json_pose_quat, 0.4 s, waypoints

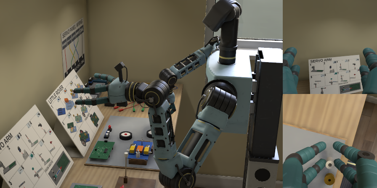R 331 -428 63, 8 -27 -96, -96 -29 0, 11, tips 19 -14 131, 19 13 131, -19 15 132, -19 -15 132. L 470 371 486, 98 -19 -7, -19 -98 3, 112, tips 19 66 131, 19 -66 131, -19 -66 131, -19 66 131. Base. Camera 81 1598 980, 17 -91 -37, -98 -18 0
{"right": {"position": [0.331, -0.428, 0.063], "rotation": [0.085, 0.794, -0.591, 0.116], "gripper": 0.011, "thumb": [0.019, -0.014, 0.131], "index": [0.019, 0.013, 0.131], "middle": [-0.019, 0.015, 0.132], "ring": [-0.019, -0.015, 0.132]}, "left": {"position": [0.470, 0.371, 0.486], "rotation": [0.077, 0.729, -0.060, 0.677], "gripper": 0.112, "thumb": [0.019, 0.066, 0.131], "index": [0.019, -0.066, 0.131], "middle": [-0.019, -0.066, 0.131], "ring": [-0.019, 0.066, 0.131]}, "base": [0.000, 0.000, 0.000]}

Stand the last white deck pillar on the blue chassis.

{"right": {"position": [0.357, -0.327, 0.087], "rotation": [0.073, 0.863, -0.485, 0.124], "index": [0.019, 0.014, 0.131], "middle": [-0.019, 0.012, 0.131], "ring": [-0.019, -0.012, 0.131]}, "left": {"position": [0.470, 0.372, 0.486]}}
